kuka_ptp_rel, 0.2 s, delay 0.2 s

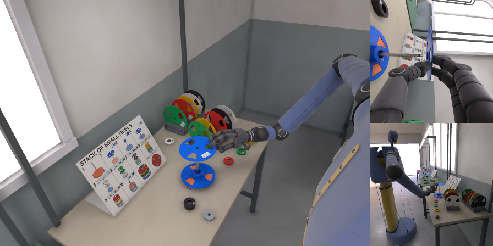R joints 47 75 -102 114 41 23 60, 642 -290 202, 64 77 7, -5 -6 100, 0, tips 0 -11 175, 15 8 177, -15 8 177. Torso joints 840. Base. Camera 208 611 1040, 45 -68 -58, -85 -52 -4

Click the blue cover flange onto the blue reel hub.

PTP_REL {A1 -0.62, A2 -0.75, A3 0.08, A4 -1.12, A5 0.51, A6 0.40, A7 0.10}
